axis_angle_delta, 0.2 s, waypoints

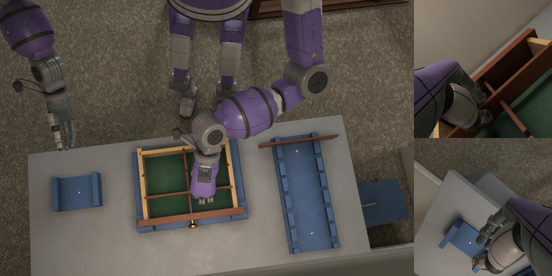R 468 -334 111, 94 27 -20, -17 -15 -97, 16, tips 15 31 125, 22 62 125, 4 62 125, -12 63 122. L 527 72 98, 13 1 -99, -99 -7 -13, 0, tips 16 -40 124, 21 -57 127, 4 -54 125, -13 -51 121. Base. Camera 622 112 1193, -22 -4 -98, -16 99 0

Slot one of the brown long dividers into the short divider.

right position: 0.0 0.0 0.0; rotation: 0.84 -0.53 0.09 0.2; gripper: 1.6; thumb: 0.0 0.0 0.0; index: 0.1 0.0 0.0; middle: 0.0 0.0 0.0; ring: 0.0 0.0 0.0
left position: -0.1 0.0 -0.5; rotation: 0.99 -0.16 0.02 0.8; thumb: -0.1 -2.1 -0.9; index: 0.0 1.1 -0.4; middle: 0.1 0.6 -0.3; ring: 0.1 0.3 -0.1
base: 0.0 0.0 0.0
